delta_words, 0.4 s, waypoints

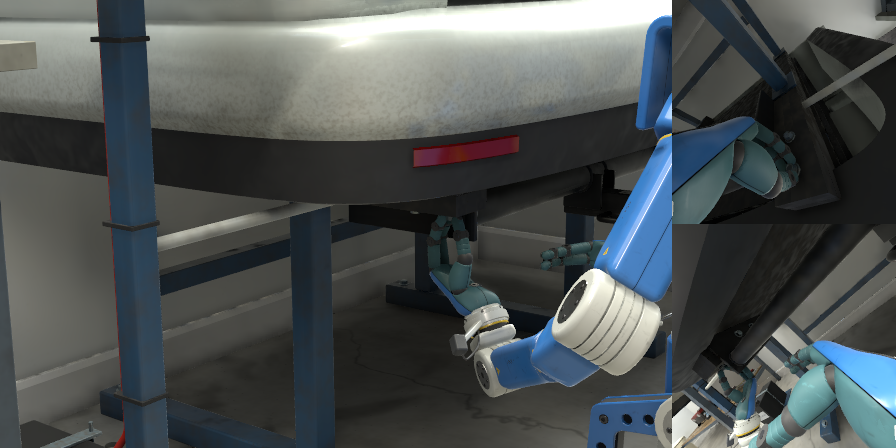R 368 450 1677, -72 0 -70, -70 0 72, 96, tips 15 -12 123, 21 106 124, 4 106 125. L 162 359 1588, -1 -100 0, 52 0 -85, 7, tips 14 -36 123, 23 -58 125, 6 -57 124. Base. Camera 547, 0 22 98, 100 2 0

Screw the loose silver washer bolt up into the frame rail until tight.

R right 0 tipaway 0i500500501 L left 2 away 1 ccw 50 close 6t503479492i499510497m500508497 B500500500
